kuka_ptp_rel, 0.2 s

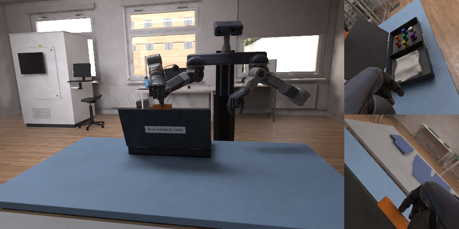R joints 37 78 -40 58 58 -80 -13, 677 -314 295, 10 3 -99, 95 30 11, 18, tips 15 24 124, 16 70 125, 6 43 74, -10 40 66, -21 39 60. L joints 41 66 -70 115 77 -80 -5, 392 42 202, 0 0 -100, -34 94 0, 25, tips 15 -19 124, 15 -75 126, 6 -43 74, -10 -40 66, -21 -39 60. Torso joints 578. Base. Camera 1700 -75 470, -96 -18 -21, -18 98 -3

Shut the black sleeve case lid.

R: PTP_REL {A1 2.13, A2 -2.15, A3 -1.18, A4 3.77, A5 0.41, A6 0.42, A7 0.92}
R: GRIP(18.4)
L: PTP_REL {A1 0.12, A2 -0.19, A3 -0.22, A4 0.13, A5 -0.22, A6 0.11, A7 -0.03}
SET_torso({t1 1.4})
